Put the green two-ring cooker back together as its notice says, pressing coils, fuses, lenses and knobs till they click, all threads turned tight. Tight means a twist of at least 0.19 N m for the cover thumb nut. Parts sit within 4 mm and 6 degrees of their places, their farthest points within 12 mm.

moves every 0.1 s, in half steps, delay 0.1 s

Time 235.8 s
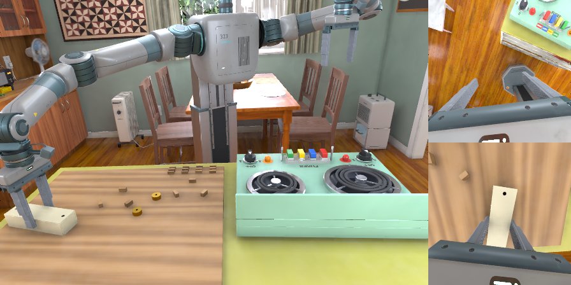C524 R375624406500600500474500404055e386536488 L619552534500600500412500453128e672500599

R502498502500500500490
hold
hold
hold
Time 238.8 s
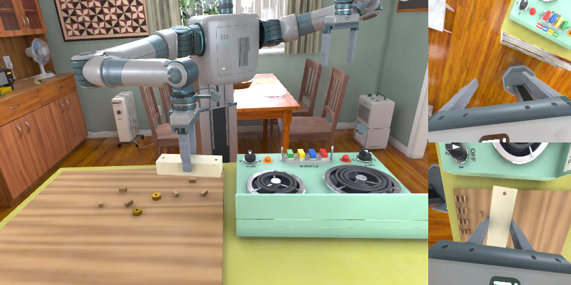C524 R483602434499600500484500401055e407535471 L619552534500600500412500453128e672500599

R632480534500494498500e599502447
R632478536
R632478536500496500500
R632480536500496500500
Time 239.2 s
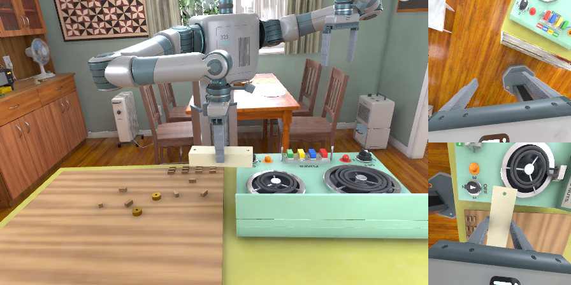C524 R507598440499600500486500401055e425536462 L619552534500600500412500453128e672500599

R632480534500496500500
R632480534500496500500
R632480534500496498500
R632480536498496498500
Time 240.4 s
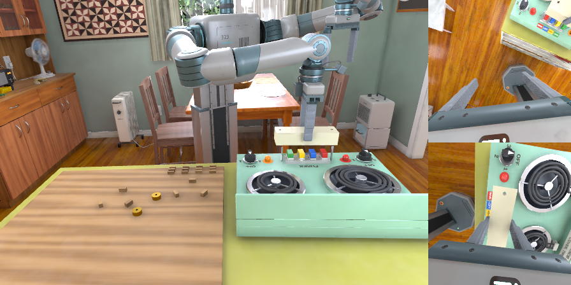C524 R570594456499600500492500400055e486536458 L620552535500600500412500453128e672500599

hold
hold
hold
hold
hold
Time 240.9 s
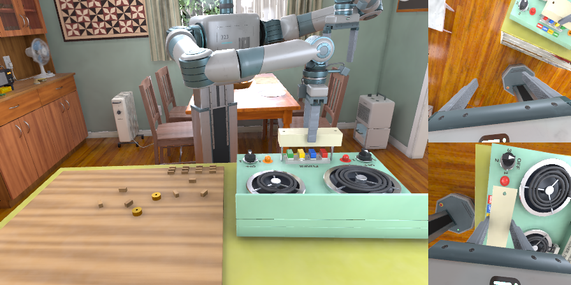C524 R571595456499600500492500400055e487536458 L619552535500600500412500453128e672500599

R496498501
R492498501
hold
hold
hold
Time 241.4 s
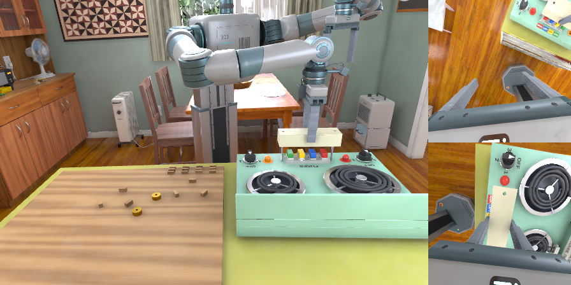C524 R571595456499600500492500400055e486536458 L619552535500600500412500453128e672500599

R496502501
R498520502
R498542502
R498558502
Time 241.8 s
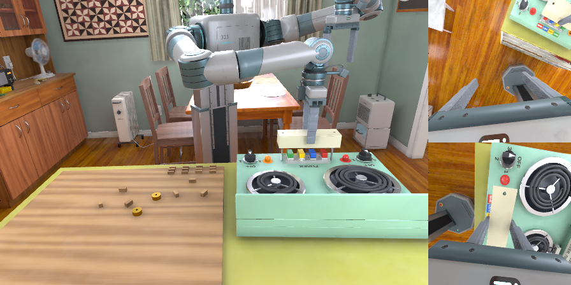C524 R571599456499600501492501400055e486538458 L619552535500600500412500453128e672500599

R498560502
R498548502
R496530501
R498518502
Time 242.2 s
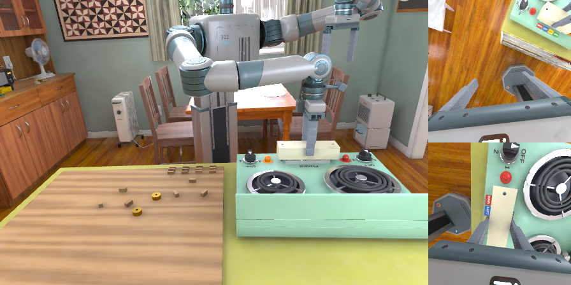C524 R571608456499600501492500400055e486543459 L619552535500600500412500453128e672500599

R498512502
R498512502
R498512502
R496508501
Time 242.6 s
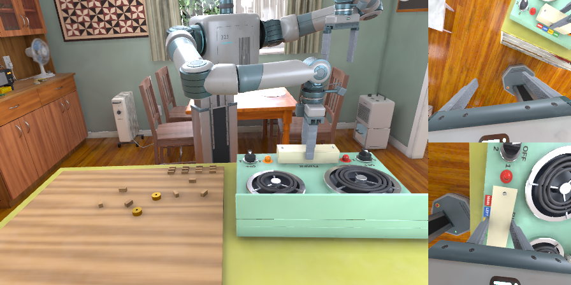C524 R571611456499600500492500400055e486545459 L619552535500600500412500453128e672500599

hold
hold
hold
hold
R498500500500498502516
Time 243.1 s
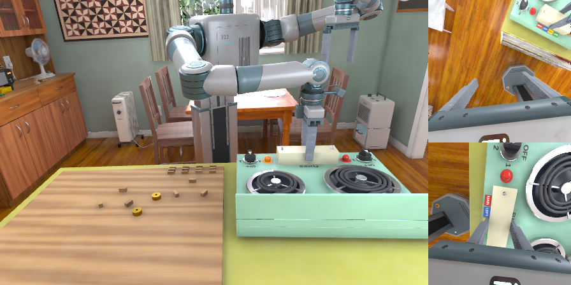C524 R571611456500600501492501400055e485545459 L619552535500600500412500453128e672500599

hold
R498498502
hold
hold
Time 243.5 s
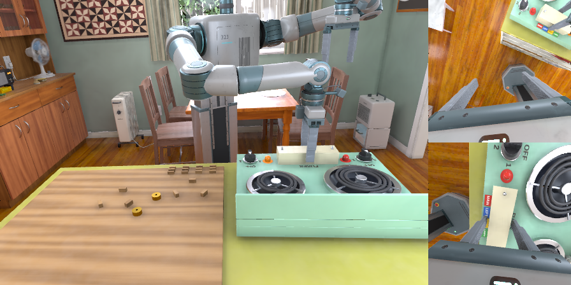C524 R571611456499600500493500400071e486545459 L619552535500600500412500453128e672500599

R496496501
R496488499
R496476499
R486458497500498500500
R467440492500494500500
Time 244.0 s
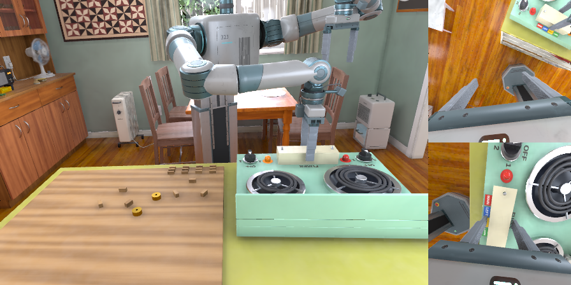C524 R570609456499600500493500400071e485543459 L619552535500600500412500453128e672500599

R438434483500488500500
R407444473500480500500
R382462466500472500500
R371480462500466500500
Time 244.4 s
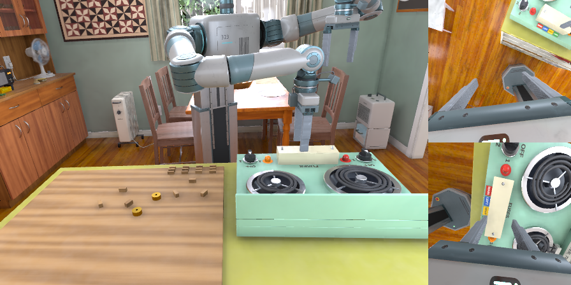C524 R559599453499600500501500400071e472537456 L619552535500600500412500453128e672500599

R365490459502462500500
R365496459502460500500
R365498461502458500500
R367500461500456500500
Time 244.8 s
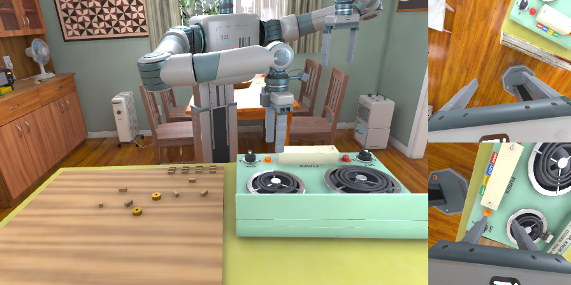C524 R536597445500600500524500403071e449536456 L619552534500600500412500453128e672500599

R367498461500454500500e386484522
R369498462500452502500e391486527
R369498462500452502500e399486530
R373500462500452500500
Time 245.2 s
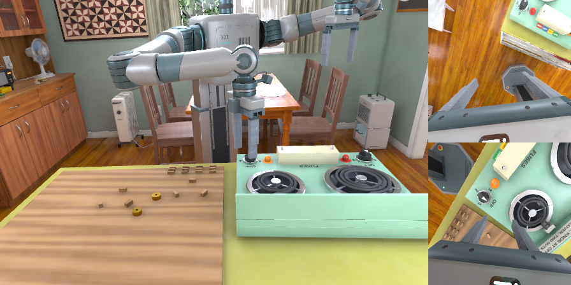C524 R513597438500600500551500414071e429534461 L619552534500600500412500453128e672500599

R371500462500454500500
R371498462500454500500
R369498462500454502500
R369498460500454502500
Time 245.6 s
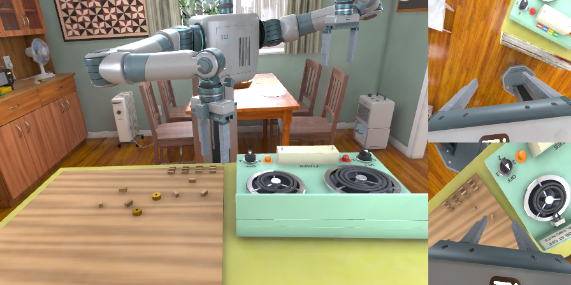C524 R490597430500600500573499431071e411532468 L619552534500600500412500453128e672500599

R369500460500454502500
R369502460500456500500
R369510462500458500500
R368518464500460502500
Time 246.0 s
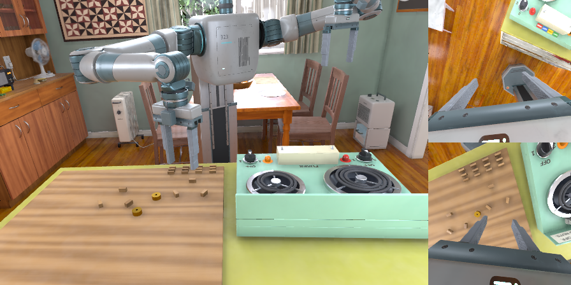C524 R467598423501600500589499454071e398531476 L619552534500600500412500453128e672500599

R376534465500466502500
R388550467500470502500
R407570473500478502500
R431582479500484502500e490514512
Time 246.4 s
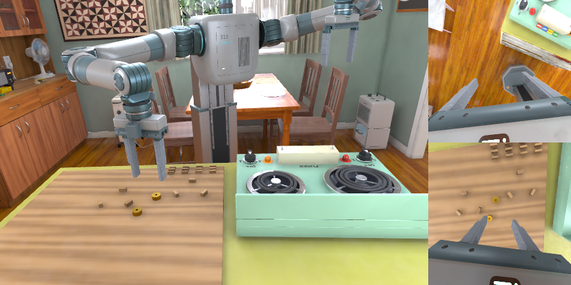C524 R446605416500600500596500473071e392532482 L619551534500600500412500453128e672500599

R455580488498490500500e497514504
R476564496
R492540501
hold
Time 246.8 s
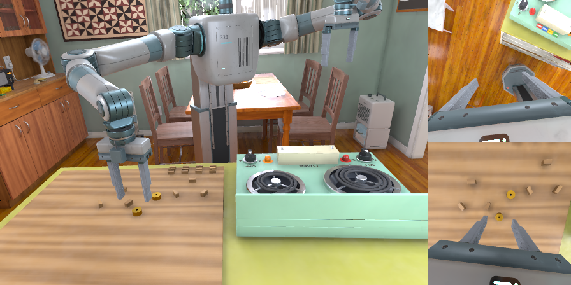C524 R438618413501600500598500479071e391535483 L619552534500600500412500453128e672500599

R502504502500500502500
hold
hold
R500496502
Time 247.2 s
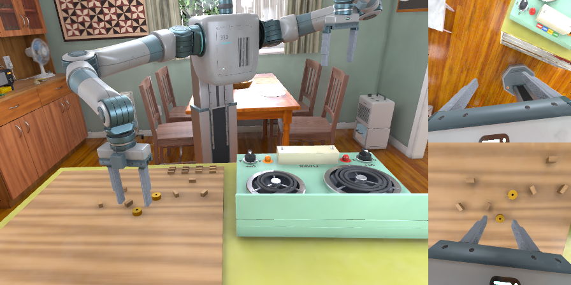C524 R438620413500600500598500479071e391535483 L619552534500600500412500453128e672500599

hold
hold
R503496505
hold
hold
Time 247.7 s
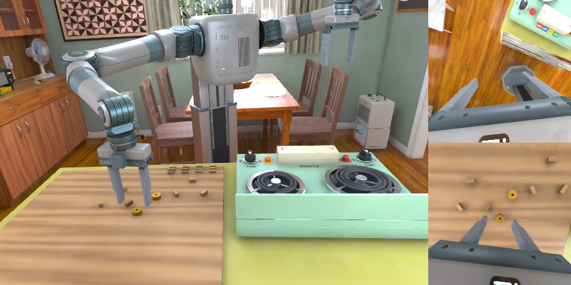C524 R439620414500600500598500479071e391535483 L619552534500600500412500453128e672500599

R502496502
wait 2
R500514502500500500471
R500532502
R500536502
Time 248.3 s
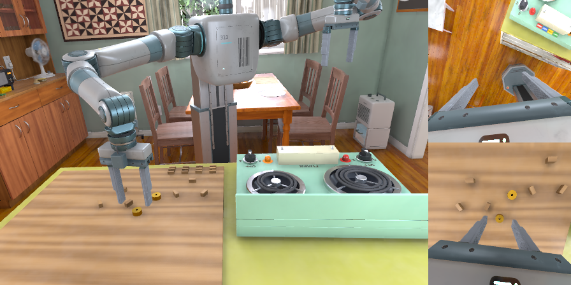C524 R439621414500600500598500479048e392536482 L619552534500600500412500453128e672500599

R500528502
R500520502
R500518502
hold
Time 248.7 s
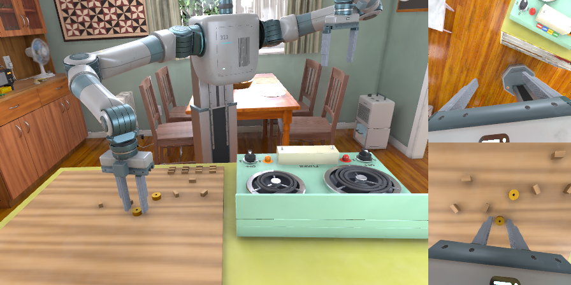C524 R439627413500600500598500479042e393537482 L619552534500600500412500453128e672500599

R502504502
hold
hold
hold
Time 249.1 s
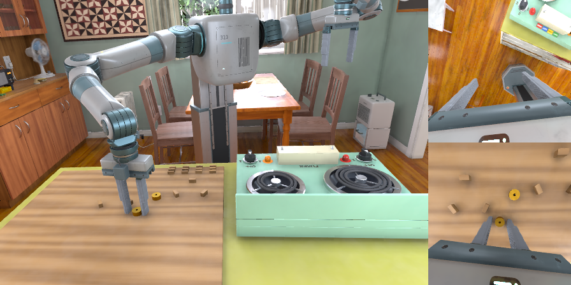C524 R439628413500600500598500479042e393538482 L619552534500600500412500453128e672500599

hold
R500496502500500500460
R500496502500500500460
R500496502498500500473
hold
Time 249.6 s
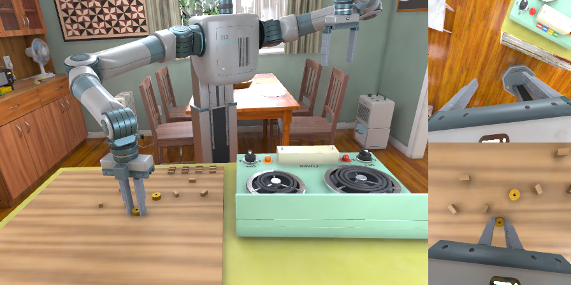C524 R439628413500600500598500479026e393538482 L619552534500600500412500453128e672500599

hold
R502498502500500500500
hold
hold
